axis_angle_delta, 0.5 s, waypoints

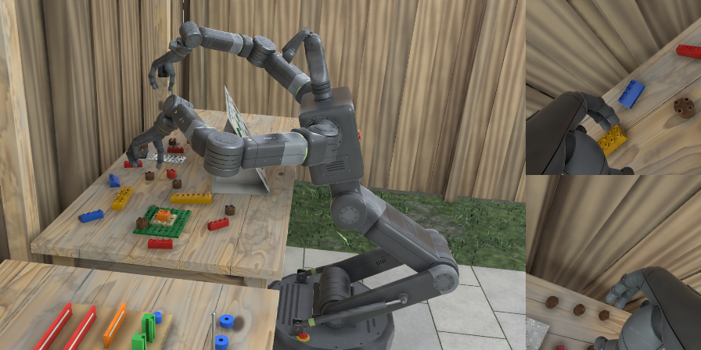R 683 -187 263, 0 0 -100, 98 -21 0, 44, tips 15 17 124, 24 76 126, 6 77 125, -10 40 66, -21 39 59. L 628 178 99, 1 -1 -100, -100 3 -1, 56, tips 15 -11 124, 24 -82 125, 6 -83 126, -10 -41 66, -22 -39 59. Base. Camera 129 1681 724, 8 -92 -38, -99 -11 6

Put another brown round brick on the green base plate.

right position: 0.0 -0.1 0.0; rotation: 0.97 0.16 0.15 0.1; gripper: 4.4; thumb: 0.0 0.0 0.0; index: 0.0 0.0 0.0; middle: 0.0 -0.1 0.0; ring: 0.0 0.0 -0.1; little: 0.0 0.0 -0.1
left position: 2.5 -9.9 -2.6; rotation: 0.93 0.35 -0.07 0.1; gripper: 5.6; thumb: 0.0 0.0 0.0; index: 0.0 0.0 0.0; middle: 0.0 0.0 0.0; ring: 0.0 0.0 0.0; little: 0.1 0.0 0.0
base: 0.0 0.0 0.0
